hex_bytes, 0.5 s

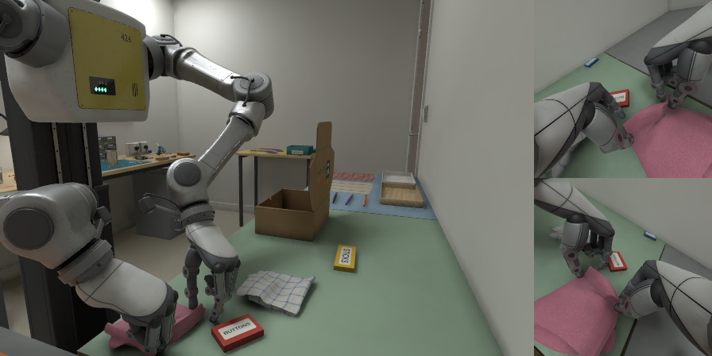R -166 326 407, -3 98 21, 98 6 -17, 0, tips 17 44 135, 18 60 137, 7 49 68, -11 47 60. L -111 326 491, -17 98 -14, -81 -6 58, 19, tips 15 -27 134, 16 -77 136, 7 -47 80, -11 -43 71. Base. Camera 344, 0 19 98, 100 0 0

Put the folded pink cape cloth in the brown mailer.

800800800800800800FFF80080080080080080080080080080080080080884C803800800800E727FD7D18007FE8387FD800800800800800800800800800
